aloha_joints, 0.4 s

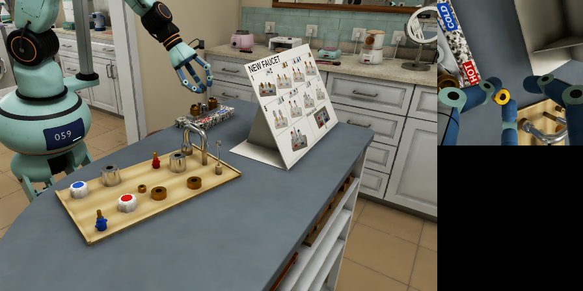R joints -34 15 119 101 -14 -31, 468 274 994, 57 18 -80, 64 -70 30, 24, tips 0 -19 149, 21 13 146, -14 7 147. Torso joints 266. Camera 1140 -494 1292, -55 70 -45, 79 62 0
[-0.599, 0.267, 2.079, 1.765, -0.246, -0.543, 0.17, 0.000, -0.019, 0.149, 0.021, 0.013, 0.146, -0.014, 0.007, 0.147, 0.266]

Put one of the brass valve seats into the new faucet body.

[-0.751, 0.346, 2.006, 1.839, -0.260, -0.622, 0.06, 0.000, -0.015, 0.148, 0.021, 0.012, 0.147, -0.010, 0.001, 0.144, 0.266]
